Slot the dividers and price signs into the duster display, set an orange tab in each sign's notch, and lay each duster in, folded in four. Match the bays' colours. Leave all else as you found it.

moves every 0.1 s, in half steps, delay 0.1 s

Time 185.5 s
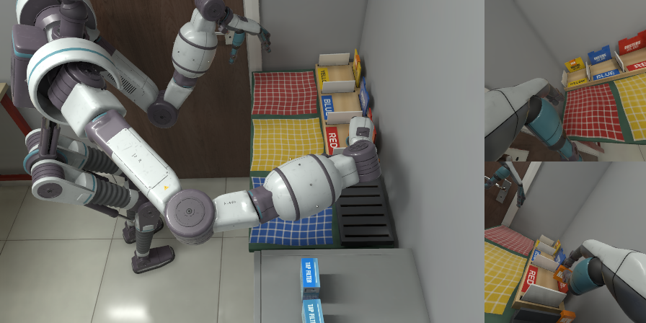C551 R569741462514590541529457585000t528574641i532599657m507550580e454703377 L490729563499600500408499460119t521514652i530370654m506370654e405766537

R493490544501528498500
R492490546501526498500
R491492547501526498500
R492490546501526498500
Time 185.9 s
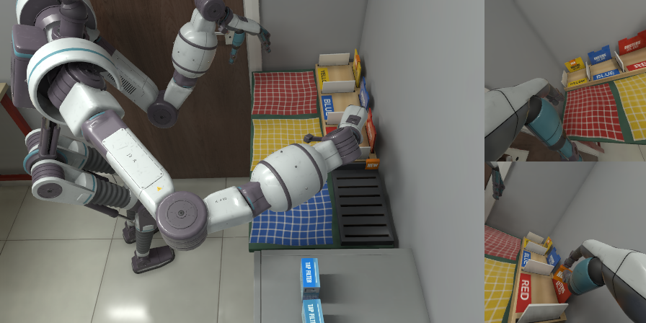C551 R568739471522590537546457578000t528574641i532599657m507550580e450699372 L490729563499600500408499460119t521514652i530370654m506370654e405766537

R492490543501526498500
R492490543501526498500
R492490543500526500500e509486504
R493490544500524500500e511496508
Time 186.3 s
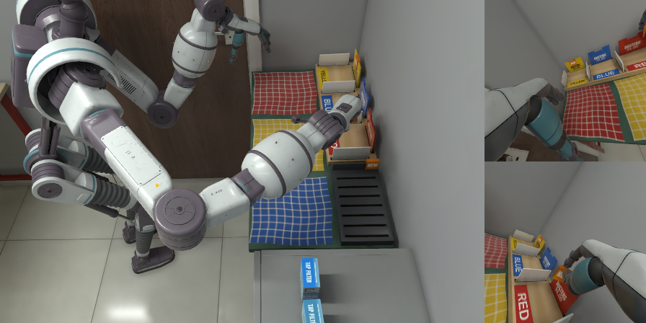C551 R566737480529590533560457567000t528574641i532599657m507550580e450695371 L490729563499600500408499460119t521514652i530370654m506370654e405766537

R496492544501524498500
R500496542501526498500
R505498541501528498500
R509498539501528498500
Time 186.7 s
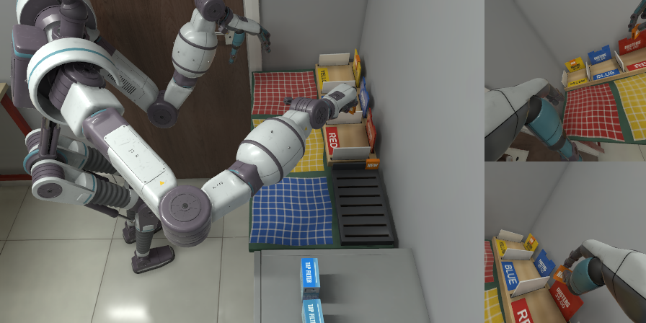C551 R566735489534590527571456555000t528574641i532599657m507550580e453697374 L490729563499600500408499460119t521514652i530370654m506370654e405766537

R507500539501526498500
R508498537498526499500
R508498537498528499500
R509500539500528500500
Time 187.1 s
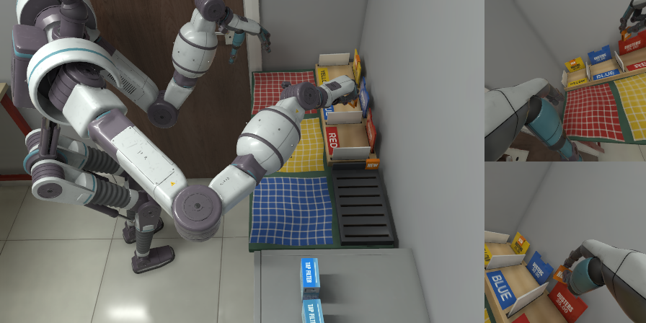C551 R567735497539590521580456540000t528574641i532599657m507550580e458706382 L490729563499600500408499460119t521514652i530370654m506370654e405766537

R509502539500528500500e531540556
R508500540498528499500e533536560
R508500540498526499500
R508502540498526499500
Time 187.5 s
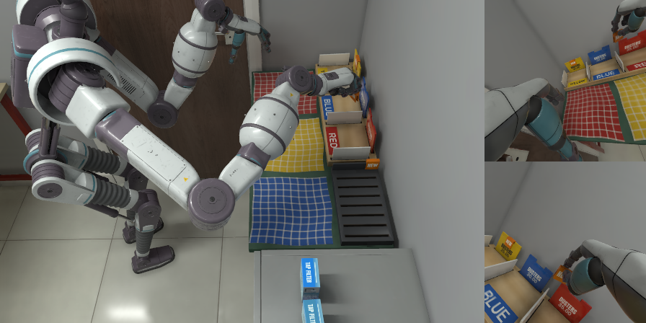C551 R569734505543589513587455523000t528574641i532599657m507550580e464715393 L490729563499600500408499460119t521514652i530370654m506370654e405766537

R509500539498528499500
R509502539500528500500
R509502539500526500500
R511502540498526499500
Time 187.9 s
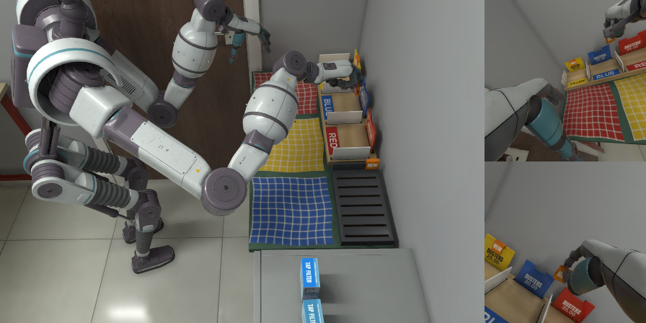C551 R571734513545589505589455505000t528574641i532599657m507550580e470722408 L490729563499600500408499460119t521514652i530370654m506370654e405766537

R515506540498524499500
R525518545497516500500e525512572
R535526544497508500500e521506564
R540526541e517506556
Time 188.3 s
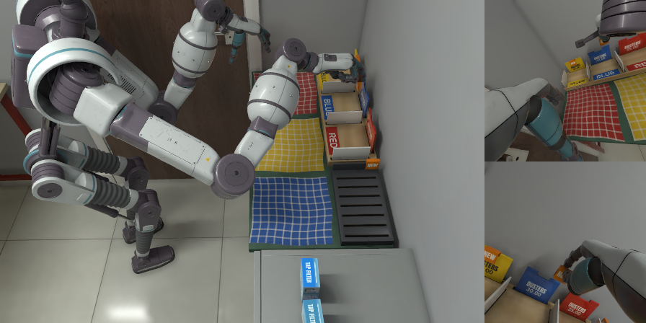C551 R575735521546589498588454491000t528574641i532599657m507550580e476726424 L490729563499600500408499460119t521514652i530370654m506370654e405766537

R537524534500502500500e512506545
R529520525
R518514516
hold
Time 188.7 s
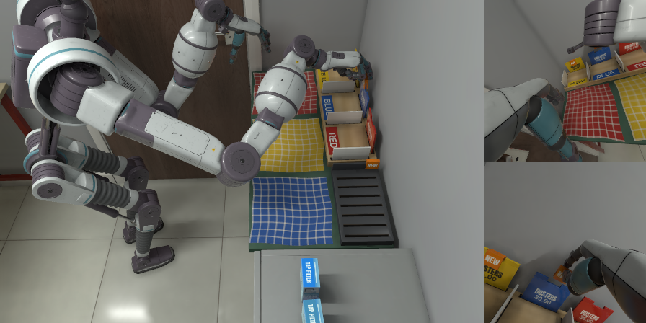C551 R583740529545589496588454489000t528574641i532599657m507550580e479727434 L490729563499600500408499460119t521514652i530370654m506370654e405766537

R502502501
hold
hold
hold
hold
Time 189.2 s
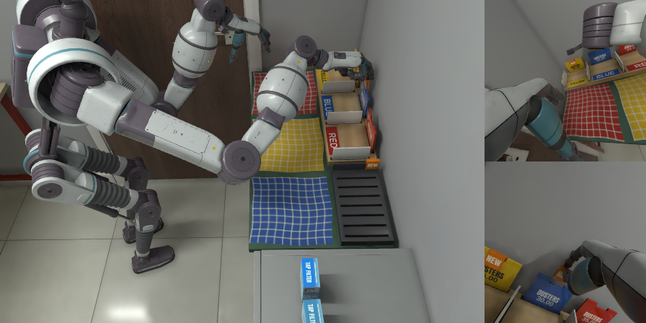C551 R584741530546589496588454489000t528574641i532599657m507550580e479728435 L490729563499600500408499460119t521514652i530370654m506370654e405766537

R500502500
R501504498
R501506498
R502506497
R501506498
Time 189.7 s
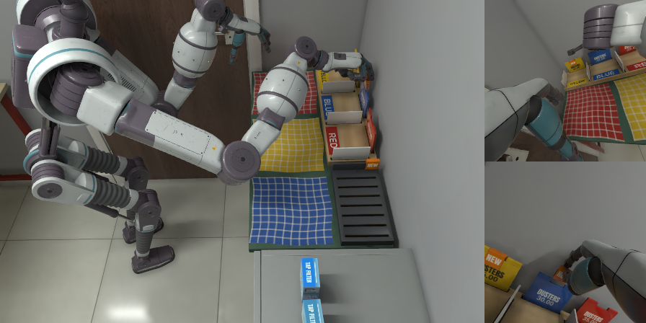C551 R584742529546589497588454489000t528574641i532599657m507550580e479728435 L490729563499600500408499460119t521514652i530370654m506370654e405766537

R500508500
R500508500
R500508500
R500506500
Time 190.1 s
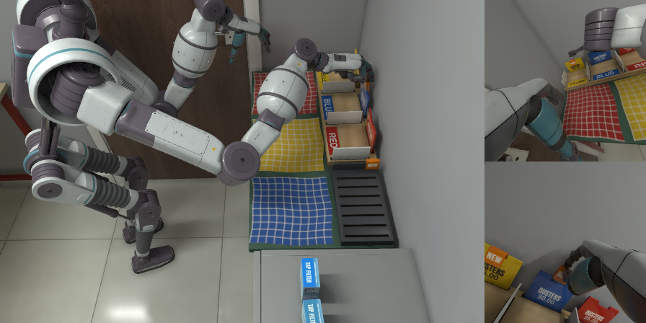C551 R584744529546589496588454489000t528574641i532599657m507550580e478729435 L490729563499600500408499460119t521514652i530370654m506370654e405766537

R500506500
R500506500
R500508500
R500508500
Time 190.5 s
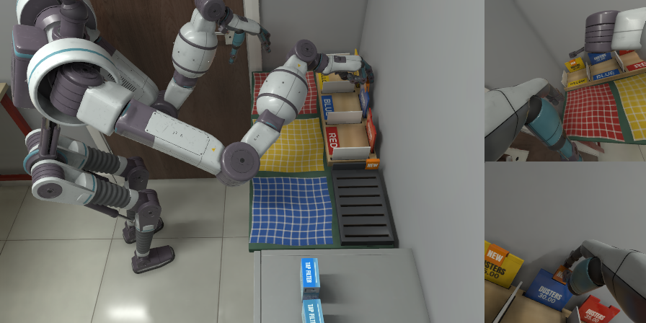C551 R584745529546589496588454489000t528574641i532599657m507550580e478729435 L490729563499600500408499460119t521514652i530370654m506370654e405766537

R500506500
R500506500
R500506500
R500506500
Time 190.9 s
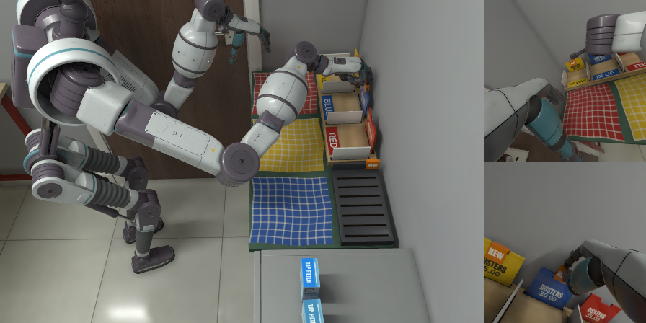C551 R584747529546589496588454489000t528574641i532599657m507550580e478730435 L490729563499600500408499460119t521514652i530370654m506370654e405766537

R500506500
R500506500
R500506500
R500506500
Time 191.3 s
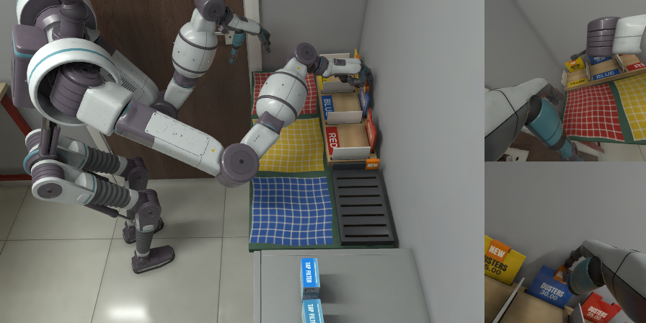C551 R584748529546589496588454489000t528574641i532599657m507550580e477730435 L490729563499600500408499460119t521514652i530370654m506370654e405766537

R498508499
R498508499
R500506500
R500506500
